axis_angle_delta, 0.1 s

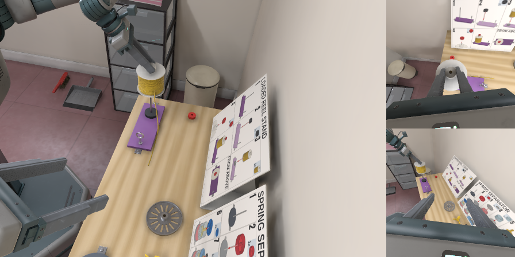R 523 -452 1222, 53 62 -57, 76 -65 0, 100. L 602 136 1049, 61 5 -79, 8 -100 0, 32. Base. Camera 667 -726 1668, 9 68 -73, 99 -2 10

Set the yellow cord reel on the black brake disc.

right position: 0.0 0.0 0.0
left position: 0.0 0.0 -0.6; rotation: -0.10 -0.99 -0.01 0.1; gripper: 2.2
base: 0.0 0.0 0.0
